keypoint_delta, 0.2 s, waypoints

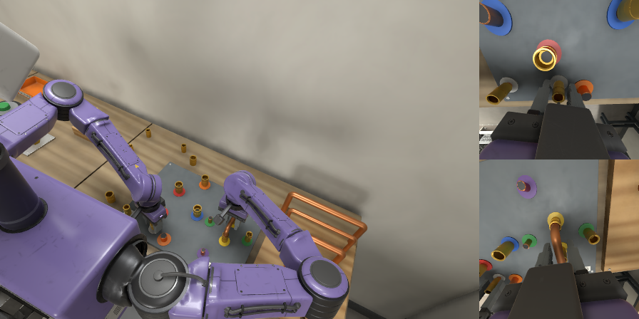R 84 804 455, 0 100 0, 90 0 -43, 31. L -179 842 449, 0 100 0, 78 0 -62, 36. Base. Camera 1741, 10 73 68, 99 -14 0

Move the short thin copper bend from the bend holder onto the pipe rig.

R500483499499500500499500500 L499487501501500499501500499 B500500500
